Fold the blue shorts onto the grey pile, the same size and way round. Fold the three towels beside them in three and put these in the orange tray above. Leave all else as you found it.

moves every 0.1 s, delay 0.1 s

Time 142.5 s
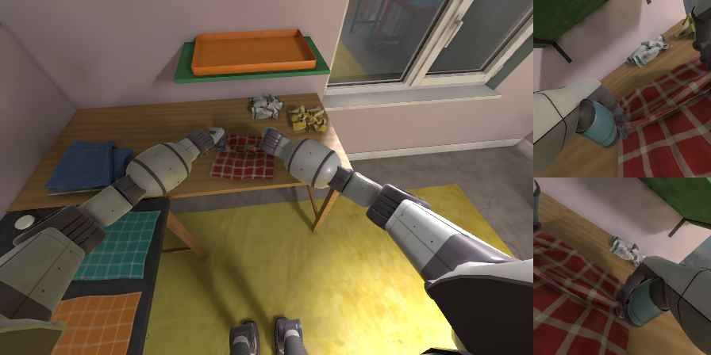C554 R498681423501598521503479598000t521551651i529570653m506569653e583623309 L441681421501598521497521402000t521448652i530430655m506435653e380615287 E494554

hold
hold
R500499498499500500500t504522491i500483494 L500499500498500500500t504475489i499520492
R499498497497500500500t503513495i501489496m500496498 L500498499497500500500t502484494i499514495m501502499
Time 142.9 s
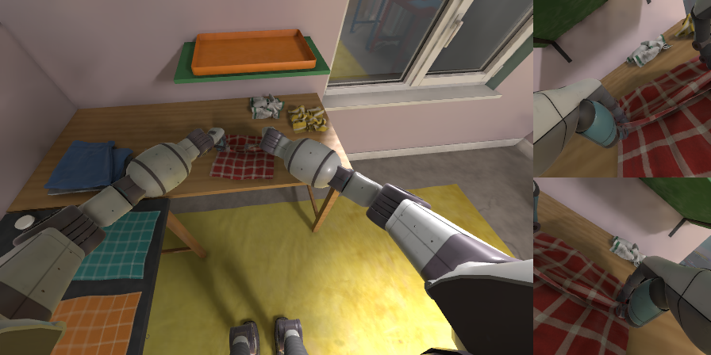C554 R498681423501598521503479598000t521551651i529570653m506569653e583623309 L441681421501598521497521402000t521448652i530430655m506435653e380615287 E494554

R499498497496500501500t501497501i501501500m500504501 L500497499496500500500t501500499i499502498m500495501
R500498498495501501500t500493502i501503501 L500498498495500500500t500505501i499500500m500495502
R500499497496500500500t500488502i500507501m500507501 L500498499496500500500t500510501i500496500m500492502
R500497497497500500500t500492502i500504501m500503501 L500497499496500500500i500497500m500495501e498492506
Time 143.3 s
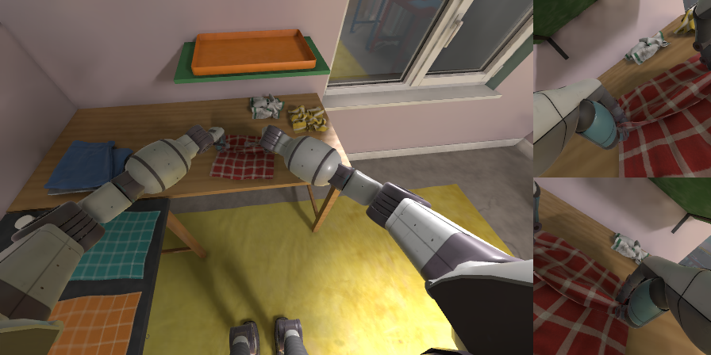C554 R498681422500599515504485599005t521547652i530572654m506572654e583623310 L440681421501599515497515401001t521452652i530430654m506430654e380613289 E494554

R500499496497500500500t500494500i500505500m500504500 L500498498t500507501i500495500m500495500
R500499497497500500500t500499500i500501500m500501500 L500498498497500500500t500501500i500498500m500499500
R500498497497500500500t500496500i500504500m500504500 L500499497497500500500t500503500i500496500m500497500
R500498497497500500500t500493500i500506500m500507500 L500498498497500500500t500506500i500494500m500494500
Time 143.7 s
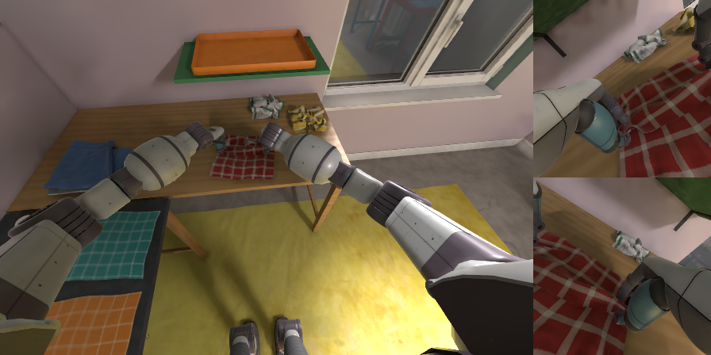C554 R498680420500599511504489599016t521540653i530577655m506576654e583622310 L440680420501599511497511401014t521459653i530425654m506425655e379611290 E494554

Rt500490500i500509500m500510500 Lt500509500i500491500m500491500
R500499499499500500500t500491500i500509500m500509500 Lt500511500i500489500m500490500
Lm500493500
R500500500 Lm500496500
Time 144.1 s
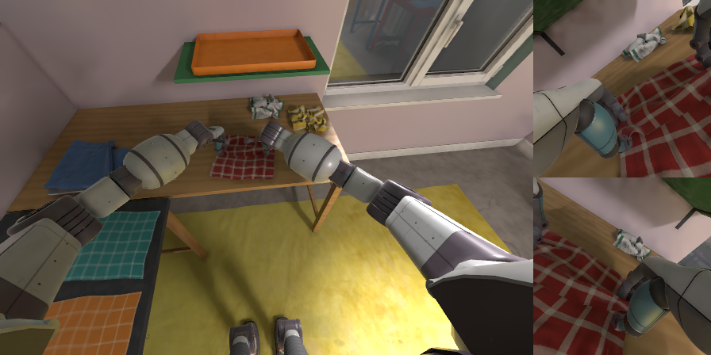C554 R498679419500600509504491600037t521529653i530587655m506587654e583622311 L440679419501600509497509400035t521470653i530414654m506414655e379610291 E494554

hold
hold
hold
R500495499 L500494499499500500500
R500489499499500500500 L500488499
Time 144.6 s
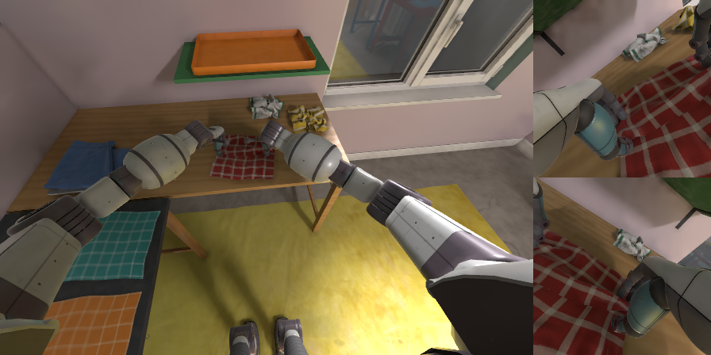C554 R498679420500600509504491600040t521528653i530588655m506588654e583621311 L440679419501600509497509400040t521472653i530412654m506412655e379610291 E494554

R500481498498500500500e505491506 L500480499499501501500
R500478496498500500500 L500479497498501501500
R501479493498500500500 L499479495497500501500
R500483490497499500500t500501500i500499500m500499500 L500483493497500500500t500499500i500501500m500501500
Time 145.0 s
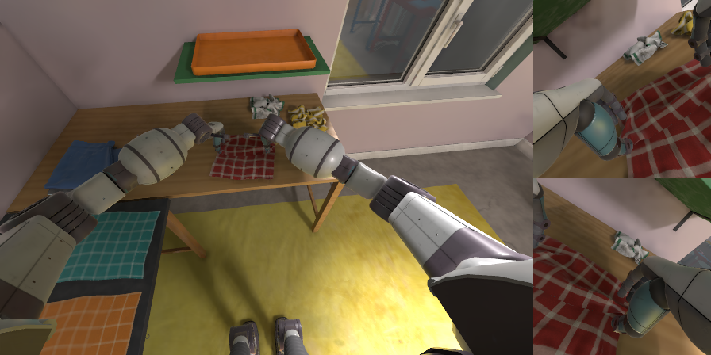C554 R498672418500600507504493600040t521528653i530588655m506588654e585619312 L440672418500600507496507400040t521472653i530412654m506412655e377608292 E494554

R500488488497499500500t501504500i500498500 L499488490
R500491486498499500500t500502500i500499500 L499491488498501500500t500498500m500502500
R500495482498499500500t500503500i500499500 L498494485498501500500t501498500m500501500
R500495478t500506499i500496499m500498500 L498494483498501500500t501494499i500503500m500502499e488494493
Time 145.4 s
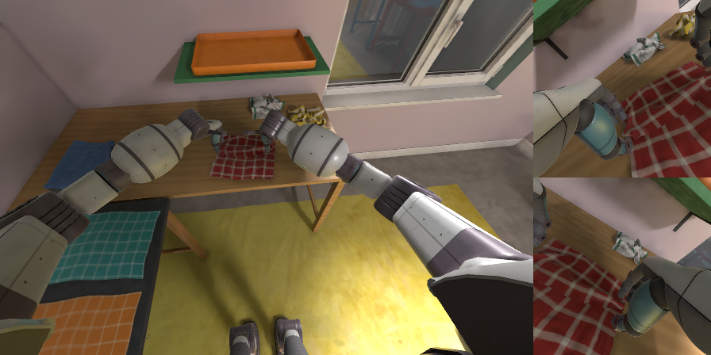C554 R498667413500600504503496600036t521530653i530587655m506588654e587618312 L440667414500600504495504400038t521471653i530413654m506413655e374606291 E494554

R500495475498499500500t500501500i500498500 L498496479498501500500t500499500i500502500m500501500
R500496472t500503500i500498500 L498496477t500496500i500502500m500502500
R500498469498499500500t500498500i500501500e513502491 L497498474498501500500t500501500m500501500
R499499466498499500500t500501500i500499500e514503490 L496498473498501500500t500498500i500501500
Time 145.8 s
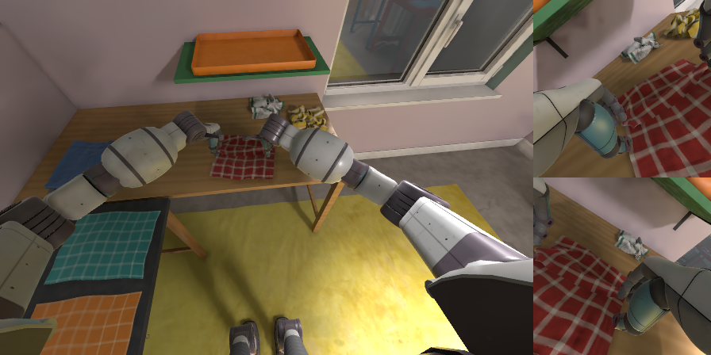C554 R498666403500600503502497600031t521534653i530584654m506586654e592620309 L439666405500600502494502400032t522467653i530415654m506415654e369604287 E494554

R499497467498499500500t500505499i500497500m500498500e512503490 L496497473t500493498i500505499m500503499
R500499469t500499500i500499500e510504490 L497499475498501500500t500501500i500499500m500499500
R500499475t500503500i500498500 L498499480t500497500i500502500m500501500
R500499481499499500500t500497500i500501500 L498500485t500504501i500499501m500500501
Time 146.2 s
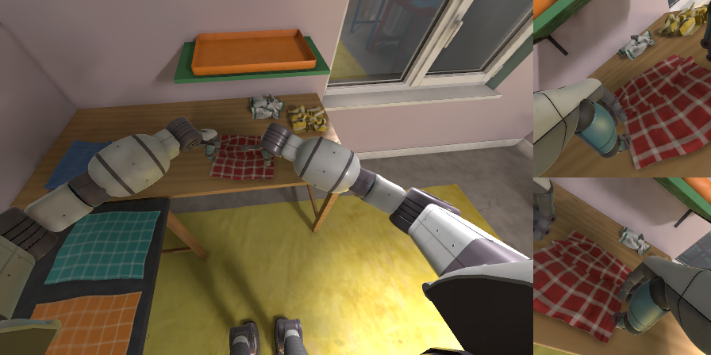C554 R498665390500600501501499600028t521535653i530583654m506584654e597621304 L438665395499600500493500400028t522465652i530417654m506416654e363603280 E494554

R500501490t500497500 L499501491
hold
hold
hold
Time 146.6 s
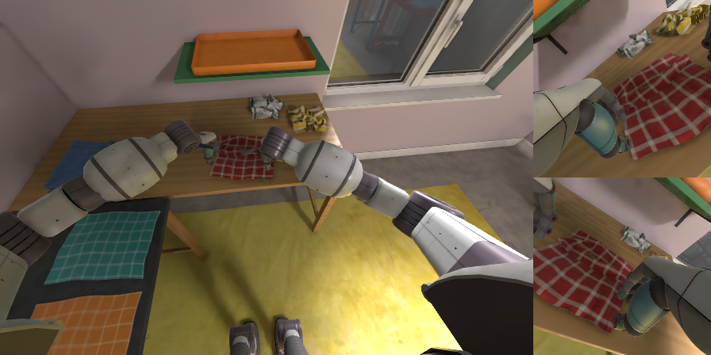C554 R498665386500600500500500600031t521532653i530583654m506584654e599622302 L438665392499600500493500400030t522467653i530417655m506417655e361603278 E494554

R500500500
R500500503 L500500503
R500500511 L501500509
R500500521500501500500i500501500 L503500517t500502500i500499500m500498500
